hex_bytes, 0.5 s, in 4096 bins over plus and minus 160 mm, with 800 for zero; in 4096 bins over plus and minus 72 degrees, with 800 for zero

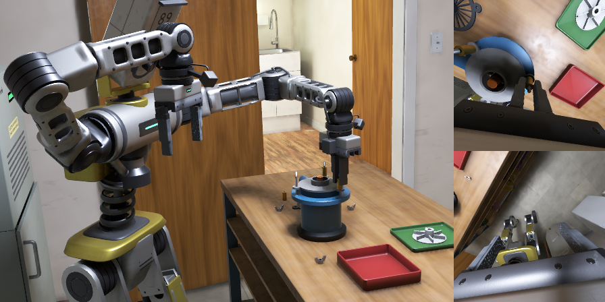R -108 274 1146, 0 100 0, -44 0 -90, 110. L 266 469 1437, 0 100 0, 49 0 -87, 16. Base. Camera 1497, -2 25 97, 100 6 0

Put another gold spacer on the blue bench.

8008008008008008000008017FE6DB800800800FEE800800800
